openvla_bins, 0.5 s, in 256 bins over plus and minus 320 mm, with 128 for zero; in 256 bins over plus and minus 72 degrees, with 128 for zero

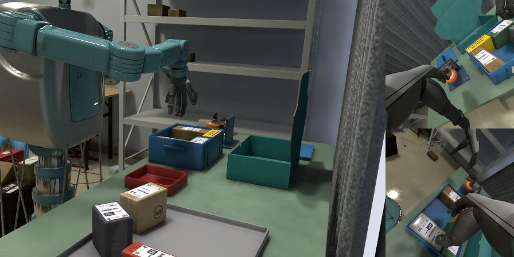R -63 -59 1320, -16 99 -2, 33 8 94, 60, tips 15 9 124, 21 84 125, 4 84 125. L -54 -119 1625, -5 97 23, -98 -10 19, 96, tips 15 12 123, 21 -106 124, 4 -106 125. Base. Camera 1229, 5 -97 -23

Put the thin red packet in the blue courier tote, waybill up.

128 128 128 128 128 128 159 128 128 128 128 128 128 128 128 128 128 128 128 128 128 128 255 128 128 128 128 128 128 128 128 128 123 108 131
